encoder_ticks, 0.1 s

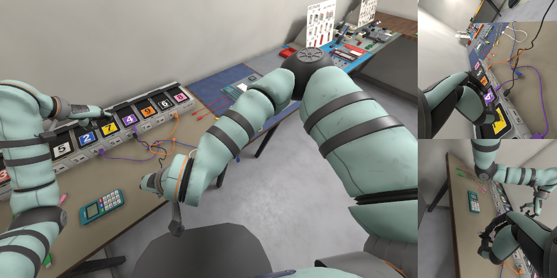R joints 103 26 -92 131 64 -74 94, 291 93 905, 10 -4 -99, 40 91 0, 0, tips 14 28 90, 17 42 91, 5 38 53. L joints 38 29 14 103 97 -129 3, 534 294 925, 15 10 -98, -56 83 0, 12, tips 14 -22 90, 14 -57 92, 5 -36 62. Torso joints 216. Base. Head -9 46. Camera 153 -10 1328, 57 -10 -82, -15 -99 2
3223,2345,1005,3538,2777,1205,3123,0,14,28,90,17,42,91,5,38,53,2483,2376,2208,3216,3154,586,2080,12,14,-22,90,14,-57,92,5,-36,62,216,0,0,2048,1951,2568

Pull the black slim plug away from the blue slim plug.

3222,2340,1006,3529,2775,1224,3093,0,15,35,87,17,35,86,5,38,53,2483,2376,2208,3215,3154,586,2080,12,14,-22,90,14,-57,92,5,-37,62,216,0,0,2048,1951,2568
